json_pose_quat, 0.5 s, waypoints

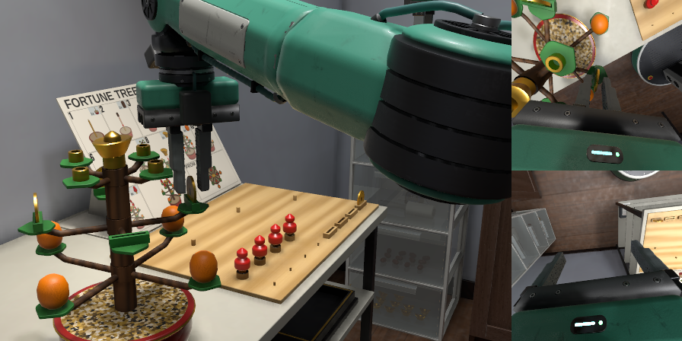R 410 -407 343, 0 0 -100, 0 100 0, 110. L 534 437 227, 0 0 -100, -70 -71 0, 18. Base. Camera 184 998 431, 41 -87 -28, -91 -42 -1
{"right": {"position": [0.410, -0.407, 0.343], "rotation": [0.001, 0.001, -1.000, 0.000], "gripper": 0.110}, "left": {"position": [0.534, 0.437, 0.227], "rotation": [0.000, 0.925, -0.379, -0.002], "gripper": 0.018}, "base": [0.000, 0.000, 0.000]}

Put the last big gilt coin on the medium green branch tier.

{"left": {"position": [0.545, 0.402, 0.256], "rotation": [-0.002, 0.911, -0.412, -0.001]}}
